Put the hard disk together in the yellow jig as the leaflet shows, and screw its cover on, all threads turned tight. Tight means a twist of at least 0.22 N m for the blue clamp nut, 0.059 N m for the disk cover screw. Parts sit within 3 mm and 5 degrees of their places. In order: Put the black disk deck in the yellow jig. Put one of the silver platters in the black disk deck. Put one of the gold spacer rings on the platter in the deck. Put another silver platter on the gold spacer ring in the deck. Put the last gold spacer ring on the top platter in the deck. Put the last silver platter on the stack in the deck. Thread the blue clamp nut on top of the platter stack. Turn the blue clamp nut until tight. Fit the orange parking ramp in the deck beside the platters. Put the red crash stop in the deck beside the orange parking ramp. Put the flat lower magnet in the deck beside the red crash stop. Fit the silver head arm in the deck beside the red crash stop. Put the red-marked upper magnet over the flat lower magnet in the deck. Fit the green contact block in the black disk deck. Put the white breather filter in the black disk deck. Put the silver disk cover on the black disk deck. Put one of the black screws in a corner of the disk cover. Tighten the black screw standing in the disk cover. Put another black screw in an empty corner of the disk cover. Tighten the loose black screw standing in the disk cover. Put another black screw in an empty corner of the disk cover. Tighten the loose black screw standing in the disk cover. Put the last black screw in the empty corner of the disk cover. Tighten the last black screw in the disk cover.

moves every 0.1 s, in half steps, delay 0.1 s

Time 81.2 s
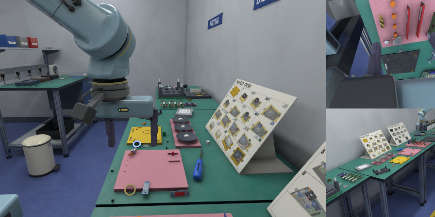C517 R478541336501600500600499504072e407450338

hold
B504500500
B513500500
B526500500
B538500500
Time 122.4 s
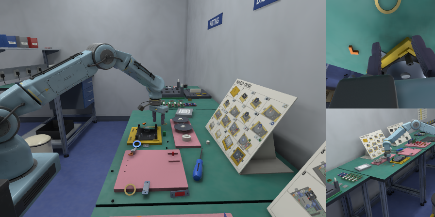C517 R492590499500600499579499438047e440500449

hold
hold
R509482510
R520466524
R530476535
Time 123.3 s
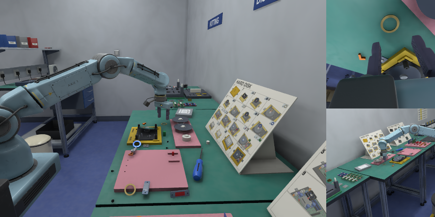C517 R499587507500600499579499438047e442512453

R504508502501500498500
R500500500
hold
R500502500500500500493
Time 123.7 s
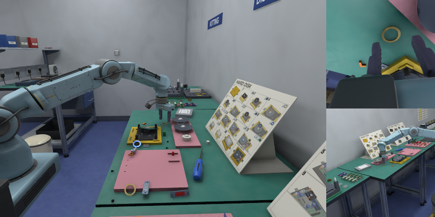C517 R500589509501600499579499438047e443516454

R501514498
R503526499500498500500
R502530501
R500522500500500500496
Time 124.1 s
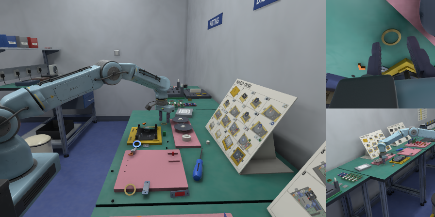C517 R500592509501600499579499439040e444517455

R501512498
hold
R503500499
R503500499500500500464
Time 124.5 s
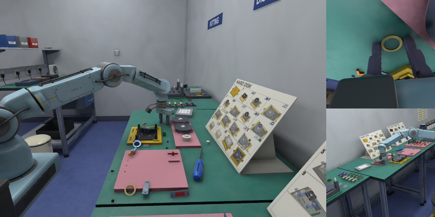C517 R500595509501600499579499439036e444519455

hold
hold
hold
hold
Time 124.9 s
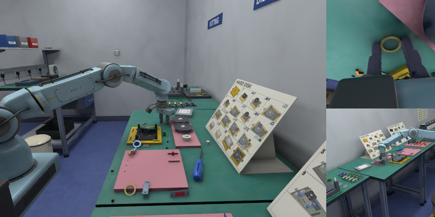C517 R501595508501600499579499439032e444519455

hold
R500484500
R498468499
R495458491
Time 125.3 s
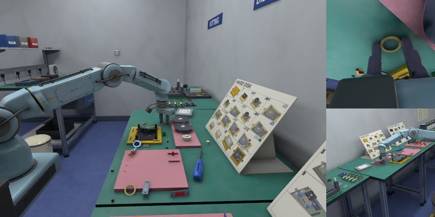C517 R500594508501600499579499439032e444519455

R488458482
R478452462
R465452445
R458464428
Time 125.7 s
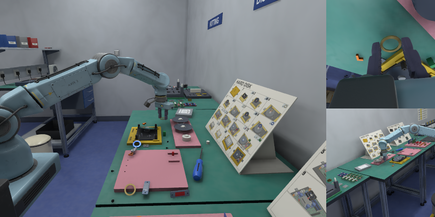C517 R498585504501600499579499439032e442507451

R453480420
R449494414
R448508411498502499500
R455518420
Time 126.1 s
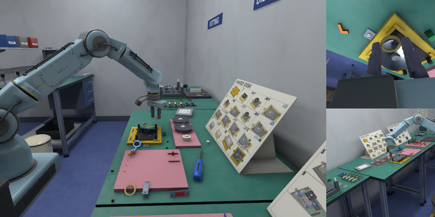C517 R488580487501600500579499439032e436487440

R462522437e493468466
R478516462499500502500
R492506483
R498500499
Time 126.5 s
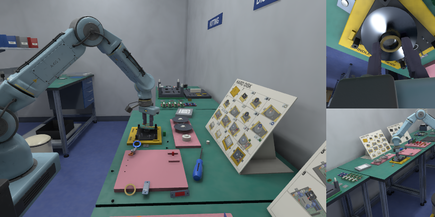C517 R481584473501600499578499437032e433479433

hold
R500500500
R497506501
R495516502501502503500
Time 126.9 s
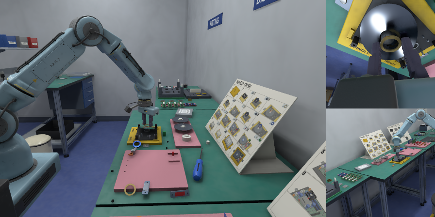C517 R480584473501600499578499438032e433479433

R495516502
hold
hold
hold
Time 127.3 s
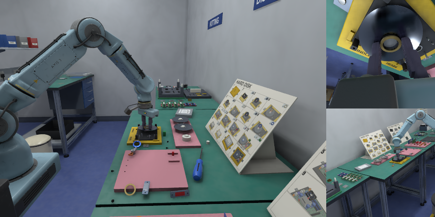C517 R480586473500600499578500437032e434480434

hold
hold
R500502500
R500506500501500503500
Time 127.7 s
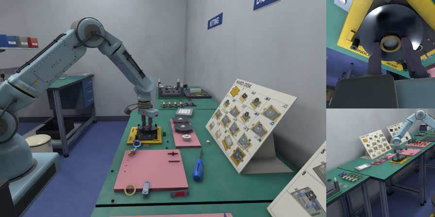C517 R479586473500600499578500437032e434480434

R500510500
R500500500500500500500
hold
hold
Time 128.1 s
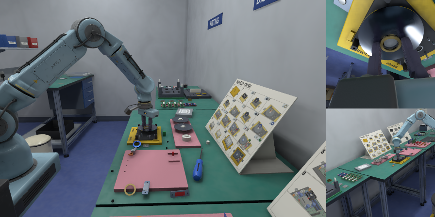C517 R479586473499600499578500437032e434480434

hold
hold
hold
R500496500
R500494500
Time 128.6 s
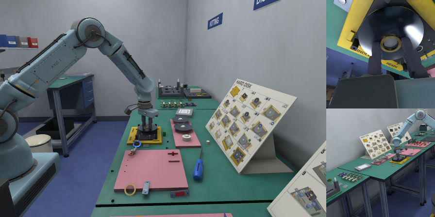C517 R479586473499600499578500437032e435480434

R500494500
hold
hold
hold
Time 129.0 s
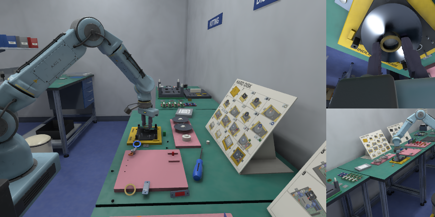C517 R479585473499600499578500437032e434479433

R500504500
R500506500
hold
hold
hold
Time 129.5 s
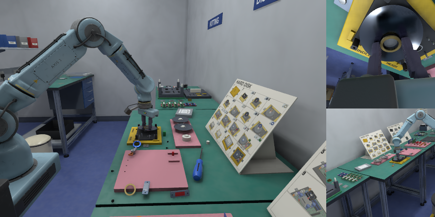C517 R479586473499600499578500437032e434480433

hold
R500502500
R499506502
R499510502
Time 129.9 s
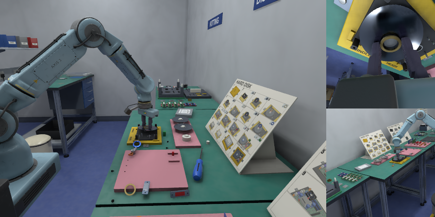C517 R479586473499600499578500437032e434480434

R500500500
hold
hold
hold
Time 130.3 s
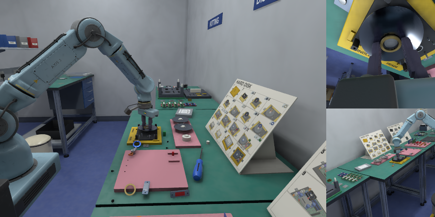C517 R479586473499600499578500437032e434480434

hold
hold
R499496502
R499494502
R500494500
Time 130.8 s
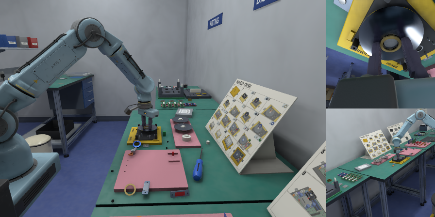C517 R479586473499600499578500437032e434480434

hold
hold
hold
R500504500502498501500
R500506500
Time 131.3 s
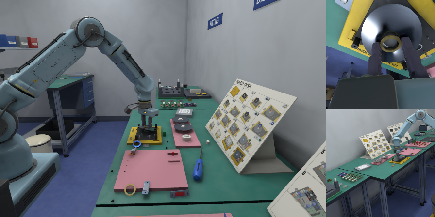C517 R479585473499600499578500437032e434479433

hold
hold
hold
R500502500
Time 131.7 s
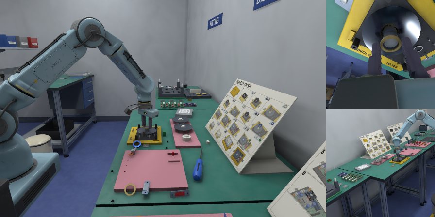C517 R479586473499600500578501438032e435480433

R500506500
R500508500
R500510500
R500510500
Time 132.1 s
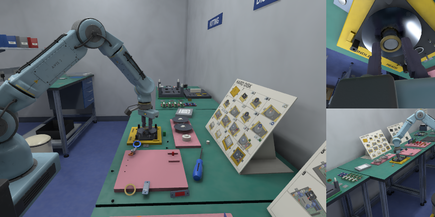C517 R479587473499600500578501438032e435480433

R500510500
R500510500
R500508500
R500506500
